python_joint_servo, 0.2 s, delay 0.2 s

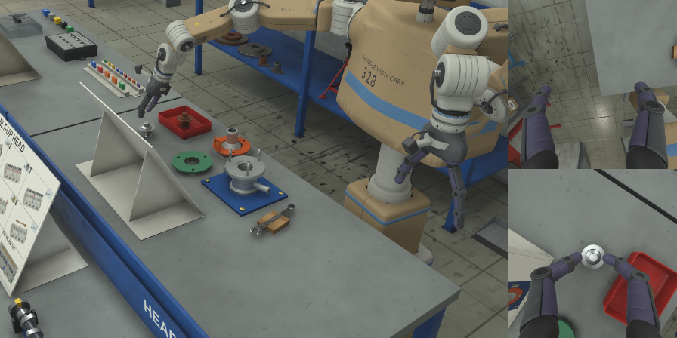R joints 89 44 -125 41 -50 5 -121, 511 -625 92, 26 -33 -91, -79 -62 0, 31, tips 0 -24 146, 0 24 147. L joints -24 146 24 90 -76 50 -149, 372 426 382, 0 0 -100, 0 -100 0, 126, tips 0 75 146, 0 -74 147. Torso joints 604. Base. Camera 1099 991 961, -45 -72 -53, -86 50 6
right.servo_j([1.553, 0.765, -2.187, 0.713, -0.868, 0.086, -2.109])
right.gripper.move(0.031)
right.move_thumb(0.000, -0.024, 0.146)
right.move_index(0.000, 0.024, 0.147)
left.servo_j([-0.415, 2.555, 0.423, 1.563, -1.323, 0.865, -2.602])
left.gripper.move(0.126)
left.move_thumb(0.000, 0.075, 0.146)
left.move_index(0.000, -0.074, 0.147)
torso.move(0.604)
base.move(0.000, 0.000, 0.000)

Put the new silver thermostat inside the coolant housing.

right.servo_j([1.545, 0.771, -2.184, 0.721, -0.860, 0.079, -2.106])
right.gripper.move(0.032)
right.move_thumb(0.000, -0.025, 0.146)
